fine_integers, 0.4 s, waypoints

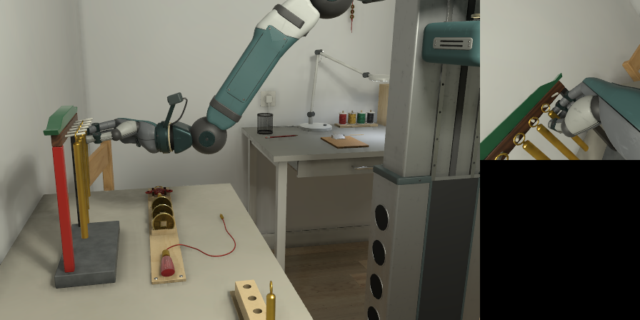R -81 -788 1028, 41 -91 -8, -91 -41 3, 8, tips 15 36 124, 21 59 125, 4 59 125. Base. Camera 869 -696 1217, -94 21 -25, 22 98 0
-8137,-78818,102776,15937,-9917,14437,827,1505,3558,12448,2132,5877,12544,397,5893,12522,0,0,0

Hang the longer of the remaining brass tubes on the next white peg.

-8152,-78819,102774,15918,-9934,14419,1422,1505,3258,12449,2133,6177,12544,397,6193,12522,10,0,0
